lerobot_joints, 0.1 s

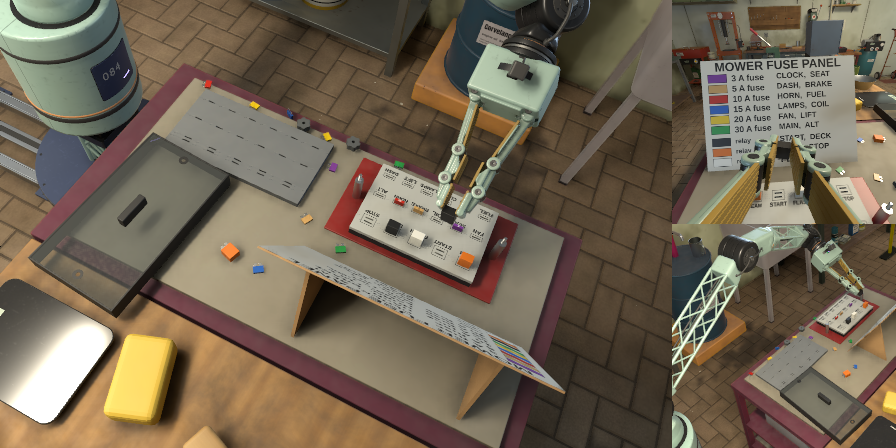R joints -7 58 57 -61 85 -55, 1035 -178 1051, -2 -88 -47, -98 11 -15, 21. Torso joints 26. Base. Camera 1022 -716 1800, -16 47 -87, 89 44 8
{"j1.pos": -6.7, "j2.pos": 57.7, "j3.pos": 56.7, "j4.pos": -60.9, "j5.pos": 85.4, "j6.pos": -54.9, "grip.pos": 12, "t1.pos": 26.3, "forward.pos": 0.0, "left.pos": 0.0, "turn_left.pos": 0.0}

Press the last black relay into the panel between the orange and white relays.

{"j1.pos": -7.5, "j2.pos": 60.1, "j3.pos": 57.4, "j4.pos": -64.5, "j5.pos": 84.0, "j6.pos": -60.7, "grip.pos": 0, "t1.pos": 26.2, "forward.pos": 0.1, "left.pos": 0.0, "turn_left.pos": 0.0}
